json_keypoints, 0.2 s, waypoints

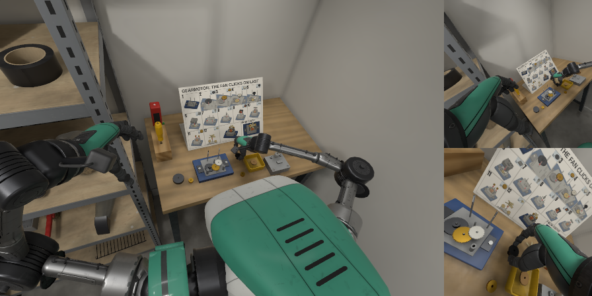R 528 -125 67, -1 0 -100, 99 13 -1, 51, tips 20 29 125, 23 67 127, 4 123 122, -14 121 116, -33 115 95. L 276 253 458, 14 -36 -92, -96 17 -21, 90, tips 15 6 124, 21 -99 125, 4 -100 125, -12 -100 122, -28 -100 105. Base. Camera -24 163 850, 60 -21 -77, -21 -97 11
{"right": {"points": [529.1, -124.1, 187.2, 493.3, -129.3, 67.4, 563.2, -120.1, 66.9], "thumb": [20.4, 29.5, 125.2], "index": [22.5, 66.6, 126.6], "middle": [4.3, 123.5, 121.6], "ring": [-14.1, 121.1, 116.3], "little": [-33.0, 114.7, 94.6]}, "left": {"points": [259.0, 296.9, 568.4, 222.6, 262.8, 446.2, 328.7, 243.8, 469.5], "thumb": [15.3, 5.7, 124.4], "index": [20.8, -99.4, 125.3], "middle": [4.1, -99.6, 125.3], "ring": [-12.4, -100.0, 121.7], "little": [-28.2, -99.8, 104.8]}, "base": [0.0, 0.0, 0.000]}

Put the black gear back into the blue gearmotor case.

{"right": {"points": [529.2, -123.9, 193.2, 500.7, -128.3, 73.4, 555.8, -121.0, 72.9], "thumb": [20.8, 34.9, 124.1], "index": [22.1, 62.8, 125.7], "middle": [4.4, 122.9, 121.5], "ring": [-14.3, 120.4, 116.7], "little": [-33.2, 114.7, 95.3]}, "left": {"points": [259.3, 297.5, 567.9, 222.4, 262.4, 446.1, 328.5, 243.4, 469.3], "thumb": [15.3, 4.8, 124.2], "middle": [4.1, -99.4, 125.3], "ring": [-12.5, -99.8, 121.7], "little": [-28.2, -99.7, 104.9]}, "base": [-0.2, -0.2, 0.000]}
